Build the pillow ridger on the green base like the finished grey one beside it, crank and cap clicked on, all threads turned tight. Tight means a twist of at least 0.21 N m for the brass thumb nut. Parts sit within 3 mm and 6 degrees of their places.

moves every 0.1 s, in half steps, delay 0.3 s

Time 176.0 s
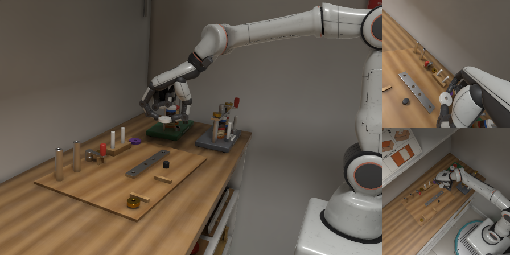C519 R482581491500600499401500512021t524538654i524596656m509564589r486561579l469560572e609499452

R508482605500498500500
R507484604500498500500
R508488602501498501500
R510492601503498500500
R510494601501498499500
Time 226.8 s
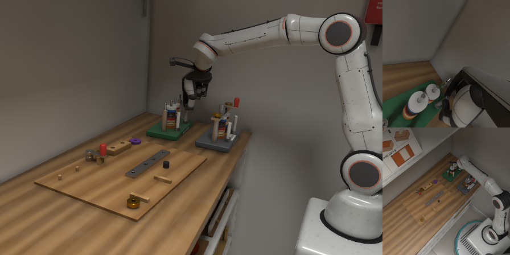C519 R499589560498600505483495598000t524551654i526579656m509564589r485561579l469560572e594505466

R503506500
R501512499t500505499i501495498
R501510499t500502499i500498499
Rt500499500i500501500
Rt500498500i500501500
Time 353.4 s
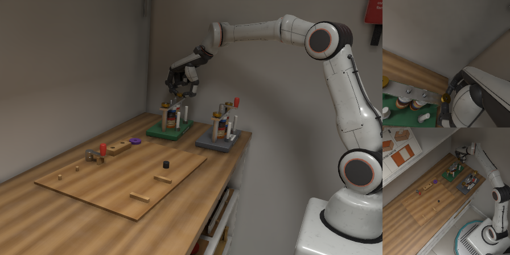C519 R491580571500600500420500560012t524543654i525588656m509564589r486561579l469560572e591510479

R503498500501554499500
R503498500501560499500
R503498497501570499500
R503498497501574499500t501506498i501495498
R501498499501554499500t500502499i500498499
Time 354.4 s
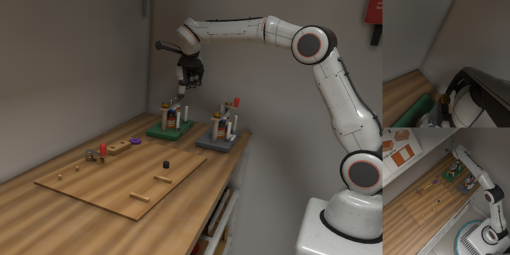C519 R492580571499600501506499600015t523540655i525587656m509564589r486561579l469560572e580515476

hold
Rt500498499
R503498497499498499500t501501500i500502500m500499505r500498503l501498503
R502498496500492500500t501502500i500502500m500497510r500499505l500498505
R500498497499472501500m500497510r500496507l501497508
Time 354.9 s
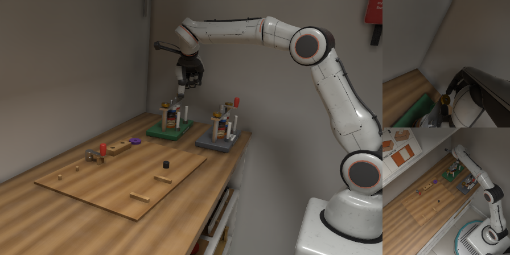C519 R492580571500600501506499600020t523537655i524592656m509564589r486561579l469560572e580515476

R499496499499438501500i500501500m500499510r500498508
R500496500500422500500t500501500m499500507r500500505l501500504
R503496500501428501500r500501505l501500502
R500498500500434503500r500500503l500500502
R500496500498442504500m500501501r500500503l500500502
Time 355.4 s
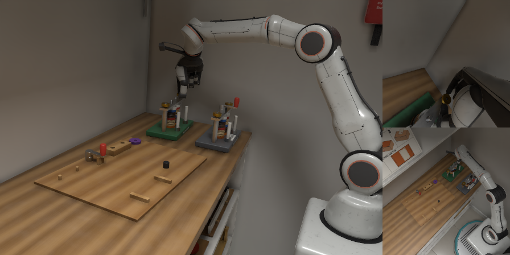C519 R492580570501600500481500598018t524538654i524594656m509561600r486557587l469556580e584512475

R500498500498446504500r500499502l500500502
R501496501500450503500
R500498500499450501500l501499501
R499498499499446501500
R500498500497454503500
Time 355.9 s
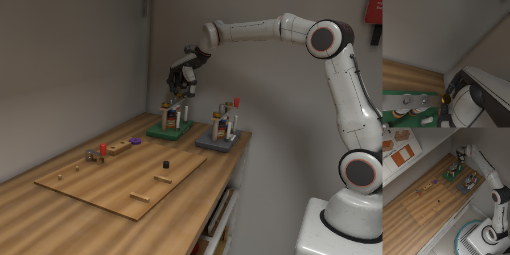C519 R491580571501600501425500566018t524539654i524594656m509562605r486557593l469556584e591510478

R501496499497472503500
R500498497499488501500
R501498499
hold
hold
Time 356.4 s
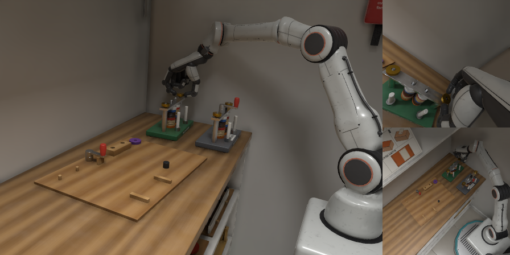C519 R491580571501600501406500535018t524539654i524594656m509562605r486557594l470555584e590513484

hold
Rt500505500i500495500
R500498500
Ri500495500
R501498499500502500500t500498500i501495500
R501498499500506500500i501495500
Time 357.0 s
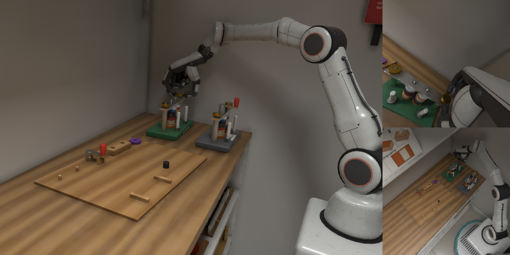C519 R491580571500600501406500534014t524541655i524592656m509562605r486557594l470555584e590514485

R501498499500512500500t500500499i500499499
R503498497500528500500t500505498i500497498m500500497r500501497l500501498
R504498499501546501500t501509497i501494497m500500495r500500496l501500496
R503498497501552501500r500500496l501501496
R503496497501552499500t501508498i501492497m500500495r500500496l501501496
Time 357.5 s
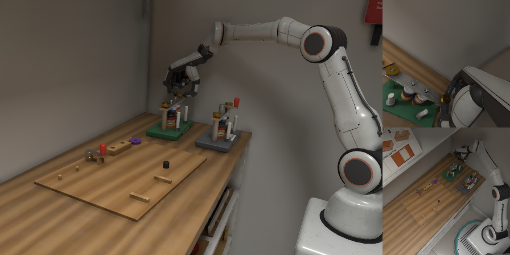C519 R491580571500600500409500541014t524540654i525589656m509562605r486557594l470555584e590512483

R502496496501552499500m500500496r500500496l501501497
R502496496503554500500m500500496r500501496l500501497
R502496496501558499500t502508497m500500496r500501496l500501497
R500496497501564499500m500500496r499501496l500501497
R500498497503574497500m500500496r499501496l500501497
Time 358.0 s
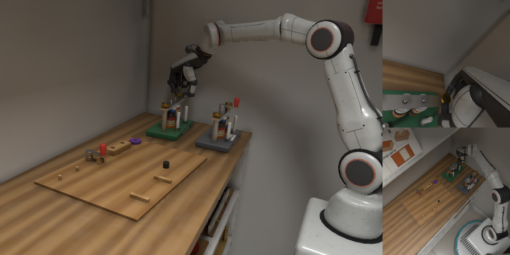C519 R491580571499600499439500579011t523542654i525588656m509562597r486557587l470557578e591509476

R502496496503578497500t502507498i501494498
R500496497503558497500t500503499i500498499m500500501r500500501l500500501
R499496499500528497500t500499500i500501500
Rt500499500i500501500m500500502r501500502
R501498499500502497500t501498500i500502500m500500501
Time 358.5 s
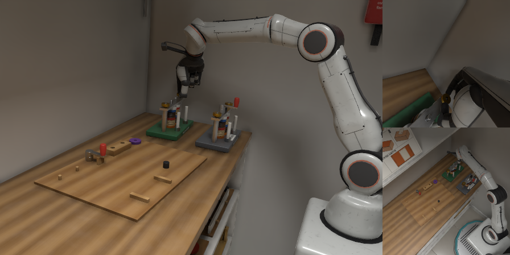C519 R492580570499600500494500600011t524542654i525587656m509562592r486558582l469559574e583513475

Rt501498500i500502500
R501498499t500497499i499503499
Rt500498500i500504500m500500502r500499501l501499501
Rt500500501m500500506r499499505l500499502
R503498500500498500500i500502500m500500508r499499506l500499502
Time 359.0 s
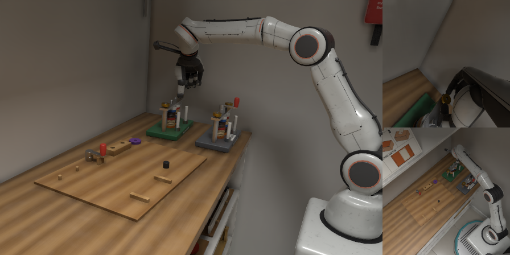C519 R492580570500600501507499600015t524540654i525590657m509562594r487558584l469558576e579515476

R503498500500494500500t501501500m500500507r499500506l500499502
R503498500500478500500m500500505r500501504l500500502
R500500500500448500500m500500503r500500503l500500502
R501498501499426501500m500500502r500500503l500500502
R503496500500428503500l500500502
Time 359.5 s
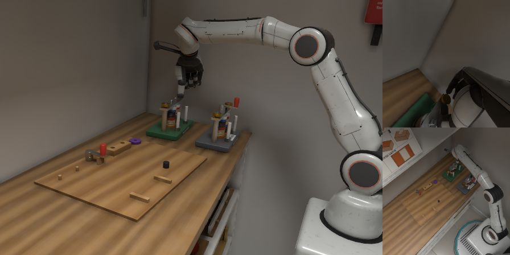C519 R491580570500600501502499600018t524539655i524594656m509562603r486557590l469557578e581514476

R501496501500436503500l501500502
R501496501500442503500l501500502
R501496501500446503500l501500502
R503496500500448503500l500499502
R500498500498448504500t500503500i500497500l500499502
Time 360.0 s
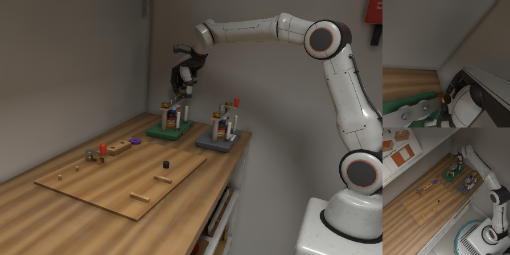C519 R491580571502600501448500585018t524539654i524594656m509562605r486557594l469557581e589510476

R500498500497446503500t500505500i500495500
R500496503499450501500
R500496500499466501500t500498500i501495500
R500498500498484504500i501495500
R500498500499498501500i500499500
